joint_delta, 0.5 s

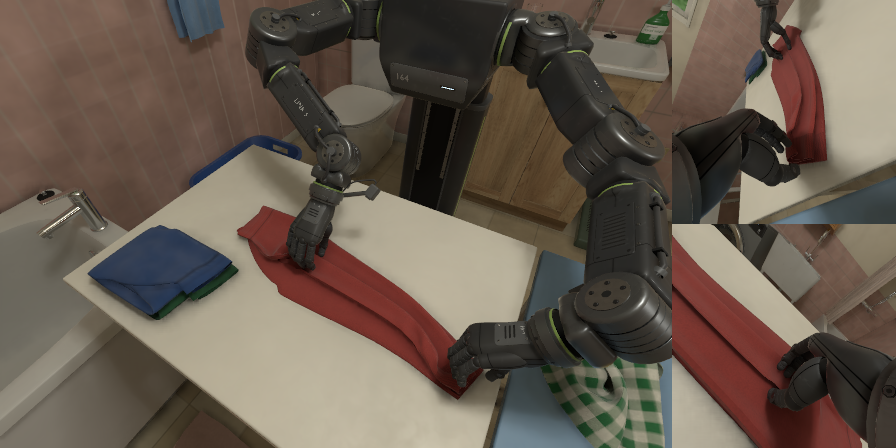R joints 95 12 -117 86 49 -57 94, 601 12 20, 9 0 -100, 99 5 9, 25, tips 13 20 104, 18 58 105, 3 56 105, -11 57 102, -23 59 91. L joints 74 38 -64 37 106 -76 -90, 652 339 48, 18 4 -98, -22 98 0, 24, tips 12 -21 105, 18 -57 105, 3 -58 105, -11 -58 102, -24 -60 92. Torso joints 639. Base. Camera 923 292 540, -57 -41 -71, -57 82 -2

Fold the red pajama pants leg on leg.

R498497502485505506489484t500508500i500492501m500491500r500489500l500490500 L500500500500500500500501t501500499i500499500m500500499r500500500l500500500 B500500500
